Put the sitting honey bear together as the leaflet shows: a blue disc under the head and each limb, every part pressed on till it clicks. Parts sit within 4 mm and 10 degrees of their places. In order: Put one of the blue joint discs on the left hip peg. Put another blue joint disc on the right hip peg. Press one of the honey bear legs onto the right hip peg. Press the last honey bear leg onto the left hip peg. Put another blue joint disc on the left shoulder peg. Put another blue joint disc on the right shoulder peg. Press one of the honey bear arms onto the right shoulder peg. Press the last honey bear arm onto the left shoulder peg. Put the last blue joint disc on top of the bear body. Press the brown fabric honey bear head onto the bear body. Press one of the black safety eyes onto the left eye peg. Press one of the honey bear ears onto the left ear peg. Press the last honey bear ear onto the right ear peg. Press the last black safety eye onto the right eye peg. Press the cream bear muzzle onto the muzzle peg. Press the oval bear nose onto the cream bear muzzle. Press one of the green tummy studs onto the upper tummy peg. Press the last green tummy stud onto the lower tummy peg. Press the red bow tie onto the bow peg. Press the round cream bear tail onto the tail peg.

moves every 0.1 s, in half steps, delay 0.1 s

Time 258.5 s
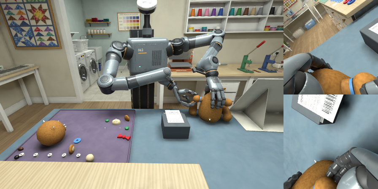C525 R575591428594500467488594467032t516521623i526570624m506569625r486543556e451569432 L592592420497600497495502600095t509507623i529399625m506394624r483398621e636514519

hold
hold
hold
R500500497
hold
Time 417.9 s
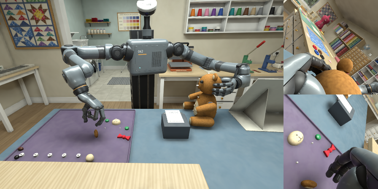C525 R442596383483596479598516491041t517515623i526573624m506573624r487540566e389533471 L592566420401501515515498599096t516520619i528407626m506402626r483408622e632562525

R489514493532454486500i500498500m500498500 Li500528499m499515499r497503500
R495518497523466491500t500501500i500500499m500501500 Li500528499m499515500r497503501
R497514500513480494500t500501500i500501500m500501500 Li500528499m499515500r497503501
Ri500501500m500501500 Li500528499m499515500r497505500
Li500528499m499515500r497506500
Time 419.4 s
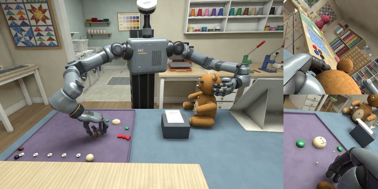C525 R444613384499600500595501531036t517520623i526573624m506573625r487540566e399553456 L592566420401501515515498599096t516520619i528407626m506402626r483408621e632561525

Li500528499m499515500r497503501
Li500528499m499515500r497505501
Rt500501500i500499500m500498500 Li500528499m499515500r497506500
Rt500504500i500496500m500495500 Li500528499m499515500r497505500
R503500500i500496500 Li500528499m499515500r497505500
Rt500504500i500496500m500495500 Li500529499m499515500r497506500
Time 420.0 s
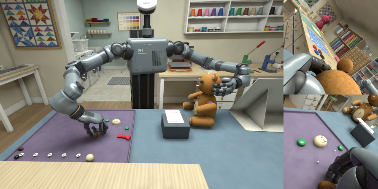C525 R444613384499600500595501531032t517522623i526571624m506570625r487540566e399553457 L592566420401501515515498599096t516520619i528407626m506402626r483408622e632561525

Rt500503500i500496500m500495500 Li500529499m499515500r497506500
Rt500503500i500496500m500495500 Li500528499m499515500r497505500
Rt500503500i500496500m500495500 Li500528499m499515500r497504500
Rt500504500i500496500m500495500 Li500528499m499515500r497504500
Ri500496500m500495500 Li500528499m499515500r497504500
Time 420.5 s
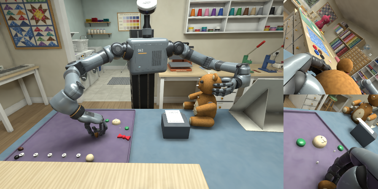C525 R444613384499600500595501531020t517527623i525565625m506563625r487540566e399553456 L592566420401501515515498599096t516520619i528407626m506402626r483408622e632561525

Rt500504500i500495500m500495500 Li500528499m499515500r497504500
Rt500504500i500495500m500495500 Li500528499m499515500r497504500
Rt500499500i500495500m500500499 Li500528499m499515500r497504500
Rt501513496i500494498m500494497 Li500528499m499515500r497503500
Rt503532487i499486494m500486492r500500498 Li500529499m499515500r497503500
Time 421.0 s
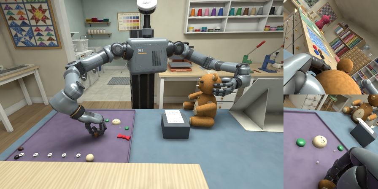C525 R444613384499600500595501531014t517528624i525560625m506558625r487540566e399553456 L592566420401501515515498599096t516520619i528407626m506402626r483408622e632561525

Rt506546476i498479490m500479488r500500497 Li500528499m499515500r497503500
R500498500t507545475i498478489m500478487 Li500528499m499515500r497503501
R504478502i498477489m500477487r500500497 Li500528499m499515500r497503501
R510450505497500500500r500500497 Li500528499m499515500r497505500
R535432517493504498500 Li500528499m499515500r497506500
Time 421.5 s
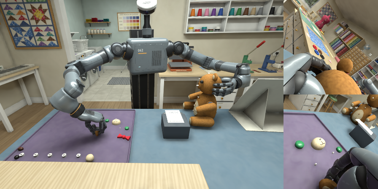C525 R445610384499600500595501531010t516532623i525559624m506558624r487540562e399552457 L592566420401501515515498599096t516520619i528407626m506402626r483408622e632561525

R570428533487506498500r500500497 Li500528499m499515500r497506500
R589430543486506499500e477462525 Li500528499m499515500r497504500
R598436545487506498500e483466517 Li500528499m499515500r497504500
R603442547486506496500i498476488r500501498 Li500529499m499515500r497504500
R603446547486506496500 Li500529499m499515500r497504500
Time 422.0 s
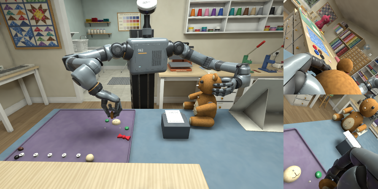C525 R466591393500599488597503526010t516532623i525559624m506558624r487540559e394543462 L592566420401501515515498599096t516520619i528407626m506402626r483408622e632561525

R607448548486506496500 Li500528499m499515500r497503500
R608452547486506496500r500501499 Li500528499m499515500r497503500
R608452547488506495500 Li500528499m499515500r497503500
R607454546489506496500 Li500528499m499515500r497504501
R608454547487506498500 Li500528499m499515500r497503501
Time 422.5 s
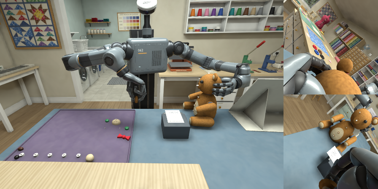C525 R496577406501597475598504520010t516532623i525559624m506558624r487542557e396542457 L592566420401501515515498599096t516520619i528407626m506402626r483408621e632561525

R608454547486506496500 Li500528499m499515500r497505500
R608456547486506496500 Li500528499m499515500r497506500
R608458547486506496500 Li500528499m499515500r497506500
R610460546486506496500 Li500528499m499515500r497504500
R610460546487506498500 Li500528499m499515499r497504500
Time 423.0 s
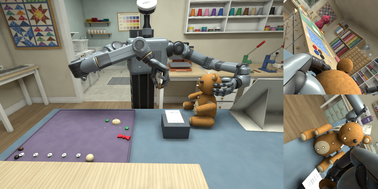C525 R526565418500593463599505513010t516532623i525559624m506558624r487542557e415547437 L592566420401501515515498599096t516520619i528407626m506402626r483408622e632561525

R613460546487504498500 Li500528499m499515500r497504500
R613462546486504496500 Li500528499m499515500r497503500
R611464545486506496500 Li500528499m499515500r497503500
R611466545485506497500 Li500528499m499515500r497503500
R614468542485506497500 Li500528499m499515500r497504501
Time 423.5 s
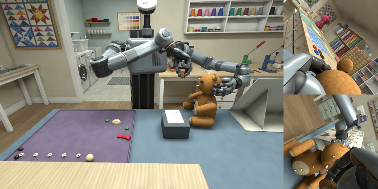C525 R557554429499587451600505507010t516532623i525559624m506558624r487542557e451541421 L592566420401501515515498599096t516520619i528407626m506402626r483408621e632561525

R616470541485506497500 Li500528499m499515500r497503501
R614474535483506496500 Li500528499m499515500r497505500
R614480532483508496500 Li500528499m499515500r497505500
R592494516486506496500 Li500529499m499515499r497506500
R565508500486504496500 Li500528499m499515499r497504500
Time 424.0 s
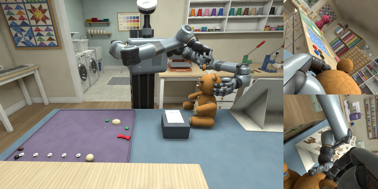C525 R585547438497580440600504500010t516532623i525559624m506558624r487542557e487529425 L592566420401501515515498599096t516520619i528407626m506402626r483408622e632561525

R532510491 Li500529499m499515500r497504500
Li500529499m499515500r497504500
R499502496 Li500528499m499515500r497504500
Li500528499m499515500r497504500
Rt509543475r500501499 Li500528499m499515500r497503500
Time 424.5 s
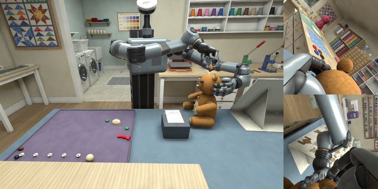C525 R595549438497576435600502498010t516532623i525559624m506558624r487542557e494527428 L592566420401501515515498599096t516520619i528407626m506402626r483408622e632561525

Li500528499m499515500r497503500
R499500498 Li500528499m499515500r497503500
R493502498 Li500528499m499515500r497503501
R490502498 Li500528499m499515500r497503501
R489504499 Li500528499m499515500r497505500
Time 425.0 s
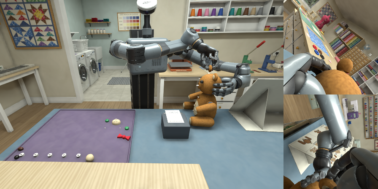C525 R594549438497576435600502498009t519532623i525559624m506557624r486543556e493528428 L592566420401501515515498599096t516520619i528407626m506402626r483408622e632561525

R489504499 Li500528499m499515500r497506500
R490504498 Li500528499m499515500r497506500
R492504499 Li500529499m499515500r497504500
R495504497 Li500529499m499515500r497504500
R499504496 Li500528499m499515500r497504500
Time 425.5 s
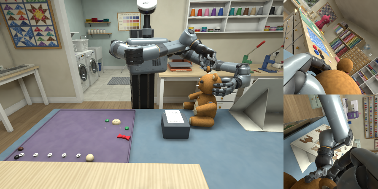C525 R591550438497576435600502498009t519532623i525560624m506556624r486543556e491529426 L592566420401501515515498599096t516520619i528407626m506402626r483408622e632561525

R500504494 Li500528499m499515500r497504500
R502504496 Li500528499m499515500r497503500
R502502496 Li500528499m499515500r497503500
R502502496t505543476i498475488m500479488 Li500528499m499515500r497503500
R500502494 Li500528499m499515500r497504501
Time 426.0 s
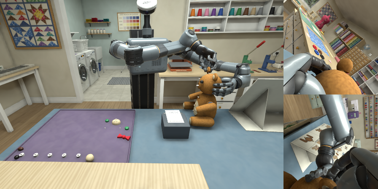C525 R592551436497576435600502498009t519532623i525560624m506556624r486543556e491529426 L592566420401501515515498599096t516520619i528407626m506402626r483408621e632561525

R499504496 Li500528499m499515500r497503501
R499504496 Li500528499m499515500r497505500
R498506494 Li500528499m499515500r497506500
R499506493 Li500528499m499515500r497506500
R500506494 Li500529499m499515500r497504500
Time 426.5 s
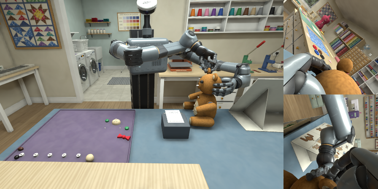C525 R591552435497576435600502498009t518532623i525559624m506557624r486543556e490530426 L592566420401501515515498599096t516520619i528407626m506402626r483408622e632561525

Li500529499m499515500r497504500
R500500500 L500500500i500529499m499515500r497504500
Li500529499m499515500r497504500
Li500528499m499515500r497504500
Li500528499m499515500r497503500
Li500528499m499515500r497503500
Li500528499m499515500r497503501
Li500528499m499515500r497504501
R499504496 Li500528499m499515500r497505500
R497510490 Li500528499m499515499r497506500
R497514487 Li500529499m499515499r497506500
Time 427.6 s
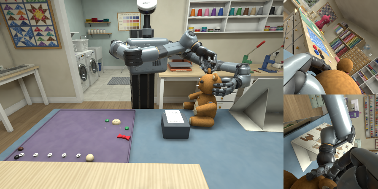C525 R592553435497576435600502498009t518532623i525559624m506557624r486543556e490530426 L592566420401501515515498599096t516520619i528407626m506402626r483408622e632561525

R497516484498502501500 Lt501465507i500529499m499516500r497505500
R499518483 Li500529499m499516500r497505500
Li500529499m499516500r497505500
Rt506544475i498476489m500478487 Li500529499m499516500r497505500
Lt501465507i500529499m499516500r497505500
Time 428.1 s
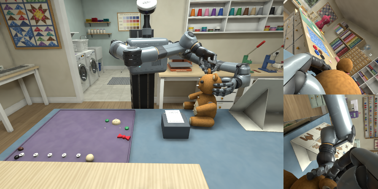C525 R591553434498575434600501498009t517532623i525559624m506557624r486543556e489531426 L592566420401501514514498599096t516519619i528406626m506401626r483407622e632561524

Li500529499m499516500r497505501
Li500529499m499516500r497504501
R500502497500500500500 Li500529499m499516500r497506500
R502500499 Li500529499m499516500r497506500
R500500497501500502500 Li500529499m499516500r497506500
R497498500 Li500529499m499516500r497505500
Li500529499m499516500r497505500
Li500529499m499515500r497504500
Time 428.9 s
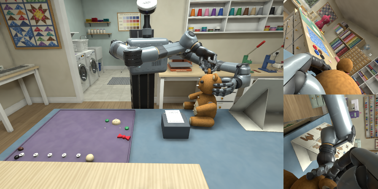C525 R591553434497576435600502498010t517532623i525560625m506557624r486543556e490531426 L592566419401501515514498599096t516520619i528407626m506402626r483408622e632561525

Li500529499m499515500r497504500
R500500500t506541479i498478490m500479488 Li500529499m499515500r497504500
Rt502520493i499490496m500490495 Li500529499m499516500r497504500
Rt500499500i500501500m500500501 Li500529499m499516500r497504501
Rm500501500 Li500529499m499516500r497504501
Rt500499500i500502500m500502500 Li500529499m499515500r497505500
Rt500499499i500502500m500502499 Li500529499m499515499r497506500
Rt500497500i500503500m500503500 Li500529499m499516499r497506500
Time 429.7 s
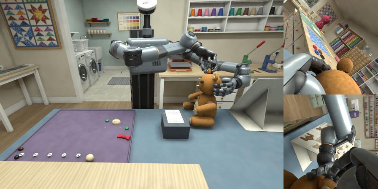C525 R591553434497576435600502498015t518529623i525562625m506560625r486543556e490531426 L592566419401501514514498599096t516520619i528407626m506402626r483408622e632561525

Rt499494500i501507500m500509500r500498504 Li500529499m499516500r497505500
Rt499495501i500505500m500508500r500499505 Li500529499m499515500r497504500
Rt500498501r500500507 Li500529499m499515500r497504500
Rr500499506 Li500529499m499515500r497504500
R501488510t500501500r500499505 Li500529499m499515500r497504500
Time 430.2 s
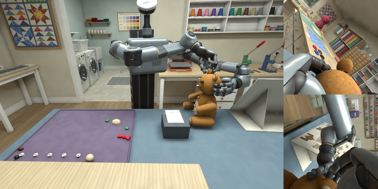C525 R591553434497576435600502498027t517524624i525568625m506568625r487542562e490531426 L592566419401501515515498599096t516520619i528407626m506402626r483408622e632561525

R501474523r500499503 Li500529499m499515500r497504500
R502468530 Li500529499m499515500r497503501
R502468530 Li500529499m499515500r497503501
R501478520r500500501 Li500529499m499515500r497505500
Li500529499m499516500r497506500
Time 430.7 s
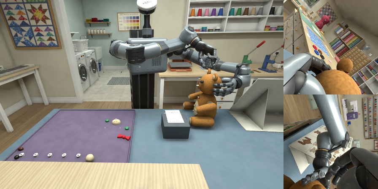C525 R592547440497576435600502498027t517525624i525568625m506569625r487540566e493528427 L592566419401501515515498599096t516520619i528407626m506402626r483407622e632561525

R500498500 Li500529499m499516500r497506500
Li500529499m499516500r497505500
Li500529499m499515500r497505500
R498500501t500498501i500503501m500498499 Li500529499m499515500r497504500
Rt499489502i501513503m500488491 Li500529499m499515499r497504500
Rt500475501i503526501m500479475 Li500529499m499515500r497504500
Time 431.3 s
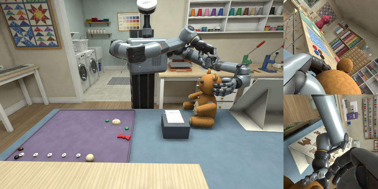C525 R592545441497576435600502498028t517524624i526570626m506567624r487540567e494527428 L592566419401501515515498599096t516520619i528407626m506402626r483408622e632561525

Rt500468498i503531498m500480461 Li500529499m499515500r497504500
Rt500473496i502524496m500488463 Li500529499m499515500r497504501
Rt500484497m500498479 Li500529499m499515500r497503501
Rm500499491 Li500529499m499515500r497505500
Rm500499496 Li500529499m499515500r497506500
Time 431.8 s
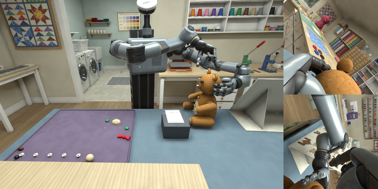C525 R592545441497576435600502498070t516488622i529604624m506545578r487540567e493527428 L592566419401501515515498599096t516520619i528407626m506402626r483407622e632561525

Rt501503501i500499500m500499497 Li500529499m499516500r497506500
R489486499500504500500t500509502i499493501e492472496 Li500529499m499516499r497505500
R472466501502508499500t500514502i499489501e478454490 Li500529499m499515499r497505500
R443460483503510497500t500513501i499491499e459472482 Li500529499m499515500r497504500
R417470458505514496500t500508500e430500470 Li500529499m499515500r497504500
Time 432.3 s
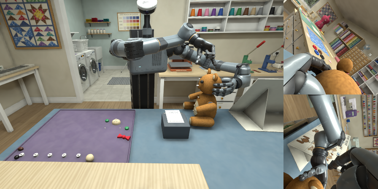C525 R589542441495576435600502495059t517494623i528595627m506544575r487540567e491522427 L592566419401501515515498599096t516520619i528407626m506402626r483408622e632561525

R403486438505516496500i499495499 Li500529499m499515500r497504500
R398496429505514496500t500503498i499491500 Li500529499m499516500r497504500
R398502429505514496500t500509499i499488500 Li500529499m499515500r497504501
R398506429503514497500t500512500i499489500 Li500529499m499515500r497503501
R399510428503512497500t500512500i499488500 Li500529499m499515500r497505500
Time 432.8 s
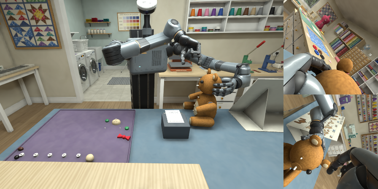C525 R560538424491579439598497481037t517508623i527580625m506544575r487540567e467526420 L592566419401501515515498599096t516520619i528407626m506402626r483408622e632561525

R398512429504512499500t500510500i499488500e391540508 Li500529499m499516500r497506500
R398514432504514499500t500508500i500494500 Li500529499m499516500r497506500
R399516434503514497500t500508500i500496500 Li500529499m499515500r497504500
R398518432503512497500t500499500i500496499 Li500529499m499515500r497504500
R397518435503512497500t501512497i499483495m500500498r500500498 Li500529499m499515500r497504500
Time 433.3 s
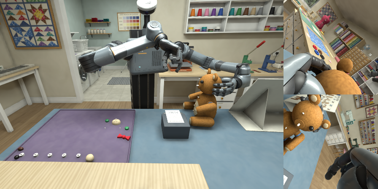C525 R532542405487581443595495470017t517523624i525568625m506544575r487540567e436536424 L592566419401501515515498599096t516520619i528407626m506402626r483408622e632561525

R394520437503512497500t500502500i500499500m500500499r500499500 Li500529499m499515500r497504500
R397522440503512497500t500503500m500500501 Li500529499m499515500r497504500
R396522442503512497500t500508499i500497499m500500499r500500499 Li500529499m499515500r497504500
R394524443503512497500t499500501i500503501m500500501r500501500 Li500529499m499515500r497504501
R394524446503512497500 Li500529499m499515500r497503501
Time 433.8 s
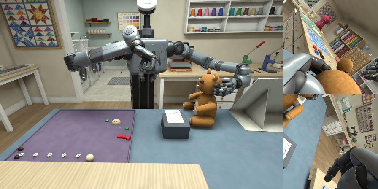C525 R503548389483584448591493460005t517530622i525560623m506544574r487540566e408539441 L592566419401501515515498599096t516520619i528407626m506402626r483408621e632561525

R392526447503512497500t500496501r500500501e437464580 Li500529499m499515500r497505500
R390528451503512497500e445458581 Li500529499m499515500r497506500
R389528453503512497500 Li500529499m499515500r497506500
R390530454503512497500 Li500529499m499516500r497505500
R391532458503512497500e478482555 Li500529499m499516500r497504500
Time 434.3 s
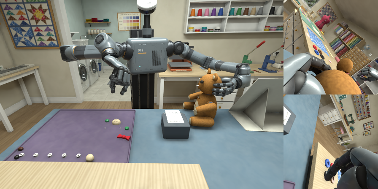C525 R472556375481586452586491450011t517527623i525566625m506544575r487540567e392530463 L592566419401501515515498599096t516520619i528407626m506402626r483408622e632561525

R391532461503514497500e482514544 Li500529499m499515500r497504500
R388534464503514497500e486532536 Li500529499m499515500r497504500e498500501
R384536465504514499500 Li500529499m499515499r497504500
R386540468504512499500 Li500529499m499515499r497504500
R389540471503512497500 Li500529499m499516500r497504501
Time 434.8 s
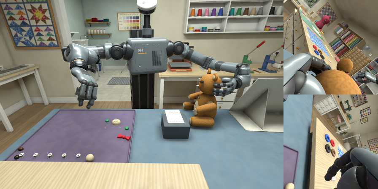C525 R441565365478588458579491440011t517527623i525566625m506544575r487540567e387533475 L592566419401501515515498599096t516520619i528407626m506402626r483408621e632561525

R387540475503514497500 Li500529499m499515500r497503501
R386542476503514497500 Li500529499m499515500r497504501
R387544478503512497500 Li500529499m499515500r497506500
R389546481503512497500 Li500529499m499516500r497505500
R391546483503514497500e502510496 Li500529499m499516500r497505500
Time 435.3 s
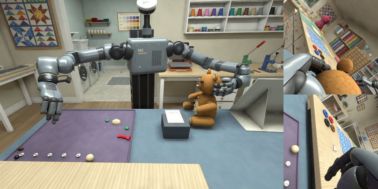C525 R410577359477590463571490431011t517527623i525566625m506544575r487540567e387540480 L592566419401501515515498599096t516520619i528407626m506402626r483408622e632561525

R392550484503514497500 Li500529499m499515500r497506500
R393556488506514498500 Li500529499m499515500r497506500
R399564489505514496500 Li500529499m499515500r497506500
R409570488503514497500 Li500529499m499515500r497505500
R434566493503512497500 Li500529499m499515500r497504500
